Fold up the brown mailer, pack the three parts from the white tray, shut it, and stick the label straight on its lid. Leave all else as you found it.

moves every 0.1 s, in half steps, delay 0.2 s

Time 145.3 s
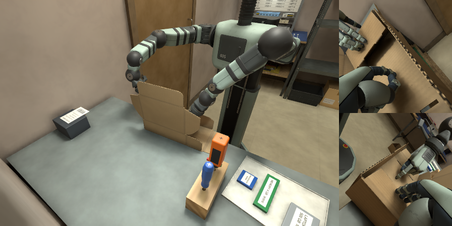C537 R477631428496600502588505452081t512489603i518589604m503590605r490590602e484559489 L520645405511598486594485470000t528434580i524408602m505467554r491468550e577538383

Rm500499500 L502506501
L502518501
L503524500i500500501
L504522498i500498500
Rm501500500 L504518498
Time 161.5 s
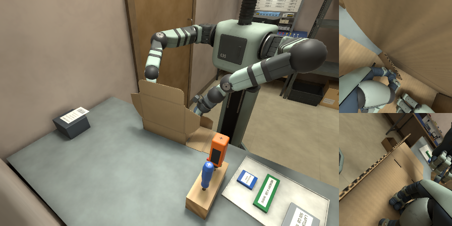C537 R497644417497600501583503444026t513520605i517559605m504560605r490559602e484562487 L509625402416533543489412546000t528434580i523408602m505467554r491468550e595544371

Ri501510501 L585500505507504491500i501500499
L594500484504504488500i500501500
Rm499500501 L598498472510506485500e604498487
L604496484526518477500
Rm499500501 L601492513537524473500
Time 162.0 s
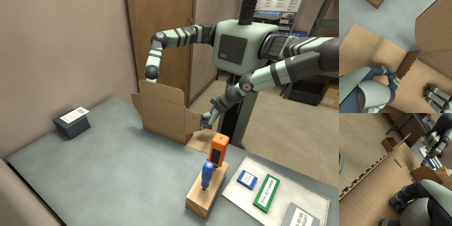C537 R497644417497600501583503444026t513520605i517559605m503559605r490559602e484562487 L531625402420537548482410539000t528434580i524408602m505467554r491468550e611542367

L589492555531520476500i500499500
Ri501510502 L560498582520512485500
L512504585509504495500
L480506568
R501520506m500501500 L480504535
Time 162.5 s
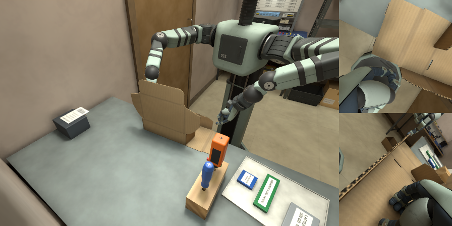C537 R497644417497600502583503444025t513520605i517559605m503558605r490559602e484562487 L553624411435536567470407521000t528434580i524407602m505467554r491468550e630542367

R501520506
hold
hold
hold
Rm501500500
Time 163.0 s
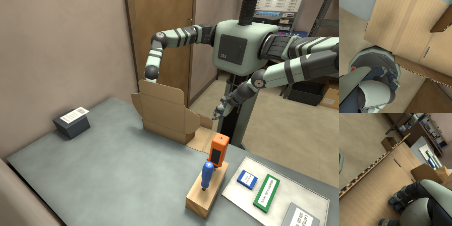C537 R497644417497600502583503444026t513520605i518559606m503559605r490559602e484562487 L550625420435535567470407520000t528434580i524407602m505467554r491468550e622542366

Ri500510501
L498500499
hold
L500500500
hold
Rm499500500 L498500499
L485500483500500503500
L467498464498498506500
Ri500510501 L459498455498498506500
